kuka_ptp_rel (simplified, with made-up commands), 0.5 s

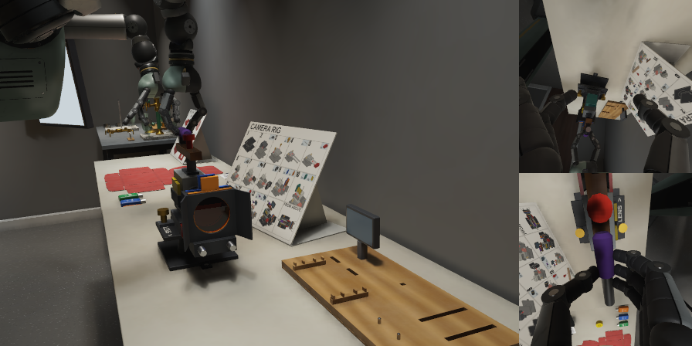R joints 116 5 -106 108 -67 24 25, 407 44 280, -7 0 -100, -98 20 7, 16, tips 0 -16 143, 23 17 146, 0 18 146, -23 15 145. L joints 122 76 -123 105 -72 32 -58, 460 359 276, -1 -48 -88, 100 1 -1, 80, tips 0 49 145, 23 -102 129, 0 -48 146, -23 -99 133. Torso joints 879. Base. Camera -4 -1038 406, 48 85 -21, 86 -50 -5

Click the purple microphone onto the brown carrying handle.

R: PTP_REL {A1 0.46, A2 0.13, A3 0.36, A4 -0.10, A5 -0.31, A6 0.60, A7 -0.14}
R: GRIP(32.2)
R: SET_thumb({thumb_x 0.0, thumb_y -46.3, thumb_z 24.2})
R: SET_index({index_x 0.0, index_y 31.6, index_z 9.7})
R: SET_middle({middle_x 0.0, middle_y 33.6, middle_z 9.9})
R: SET_ring({ring_x 0.0, ring_y 30.5, ring_z 9.6})
L: PTP_REL {A1 -0.04, A2 0.02, A3 -0.01, A4 0.04, A5 0.05, A6 -0.04, A7 0.02}
L: GRIP(80.2)
